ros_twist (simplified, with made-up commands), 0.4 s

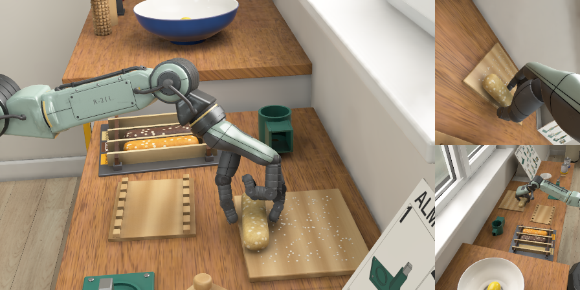R 662 -294 837, -9 -36 -93, 97 -26 0, 32, tips 20 21 149, 20 91 150, 8 53 89, -14 48 79. Camera 384 -1215 1433, 21 88 -44, 97 -25 -4

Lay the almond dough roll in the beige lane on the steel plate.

twist: {linear: {x: 0.000, y: 0.000, z: 0.000}, angular: {x: 0.00, y: 0.00, z: 0.00}}
gripper: {position: 0.023}
thumb: {thumb_x: 0.000, thumb_y: 0.016, thumb_z: 0.000}
index: {index_x: 0.000, index_y: -0.010, index_z: 0.000}
middle: {middle_x: 0.000, middle_y: 0.000, middle_z: 0.000}
ring: {ring_x: 0.000, ring_y: 0.000, ring_z: 0.000}
